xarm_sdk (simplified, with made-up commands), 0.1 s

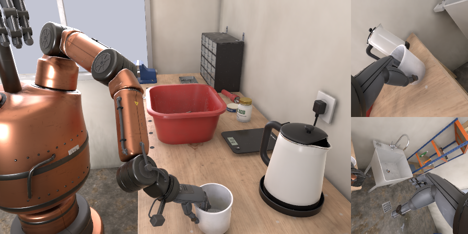R 477 -144 506, 0 0 -100, 97 -24 0, 81, tips 13 -10 103, 18 89 104, 3 90 105, -11 90 102. L 654 103 43, 12 18 -98, -58 -79 -21, 1, tips 15 -33 105, 18 -47 107, 5 -46 104, -10 -50 101. Camera 915 -321 563, -56 71 -43, 79 62 -1
right.set_servo_cartesian([476.6, -144.4, 506.3, 179.8, -0.2, 75.9])
right.set_gripper_position(850)
right.move_thumb(12.5, -10.3, 103.3)
right.move_index(17.8, 89.0, 104.3)
right.move_middle(3.3, 89.6, 105.3)
right.move_ring(-10.5, 89.9, 102.2)
left.set_servo_cartesian([653.5, 102.8, 42.8, -167.6, 0.5, -36.4])
left.set_gripper_position(9)
left.move_thumb(15.4, -33.2, 104.8)
left.move_index(18.0, -47.1, 106.8)
left.move_middle(5.2, -46.3, 104.3)
left.move_ring(-10.1, -49.9, 101.0)

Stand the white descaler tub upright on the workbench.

right.set_servo_cartesian([476.7, -144.3, 506.3, 179.8, -0.2, 75.9])
left.set_servo_cartesian([653.7, 102.6, 42.8, -167.6, 0.5, -36.4])
left.set_gripper_position(333)
left.move_thumb(13.4, -13.2, 103.8)
left.move_index(18.0, -66.1, 104.8)
left.move_middle(5.2, -65.3, 105.3)
left.move_ring(-10.1, -63.9, 102.0)
